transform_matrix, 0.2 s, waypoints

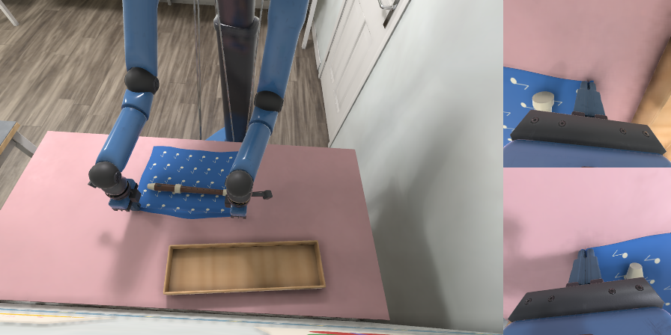R 614 -159 794, 2 0 -100, -98 -19 -2, 4. L 537 202 794, 1 1 -100, 98 19 1, 3. Camera 826 288 1624, -50 -10 -86, -26 97 4
right matrix: 0.189 -0.982 0.015 0.614 -0.982 -0.189 0.003 -0.159 0.000 -0.016 -1.000 0.794; gripper: 0.004
left matrix: -0.193 0.981 0.011 0.537 0.981 0.193 0.008 0.202 0.006 0.012 -1.000 0.794; gripper: 0.003

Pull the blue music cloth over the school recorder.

right matrix: 0.184 -0.983 -0.002 0.613 -0.983 -0.184 -0.002 -0.160 0.002 0.002 -1.000 0.790; gripper: 0.000
left matrix: -0.194 0.981 -0.007 0.536 0.981 0.194 0.001 0.202 0.002 -0.006 -1.000 0.789; gripper: 0.005
